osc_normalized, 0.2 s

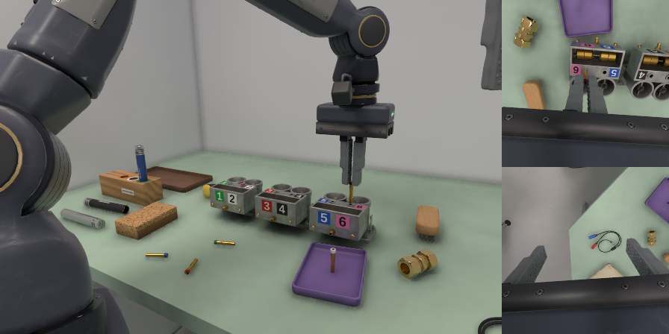R 439 -45 288, 0 0 -100, 0 100 0, 110. L 514 307 119, 0 0 -100, -65 76 0, 6. Camera 212 -166 294, 25 93 -27, 96 -27 -4

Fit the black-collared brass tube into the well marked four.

[0.000, 0.000, 0.000, 0.000, 0.000, 0.000, -1.00, -0.050, 0.063, 0.105, 0.000, 0.000, 0.000, 1.00]
